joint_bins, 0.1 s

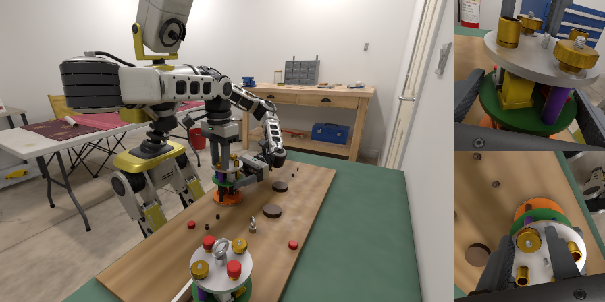R joints 99 34 -98 120 -85 83 -167, 346 -86 151, 0 0 -100, -96 29 0, 34. L joints 58 32 -91 86 -19 54 -111, 346 -48 85, -38 -92 -9, -93 38 0, 94. Torso joints 376. Base. Camera 704 -578 424, -52 77 -36, 83 55 -2

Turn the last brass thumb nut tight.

130 128 126 128 129 126 170 1 128 128 128 128 128 128 128 196 128 128 128 128
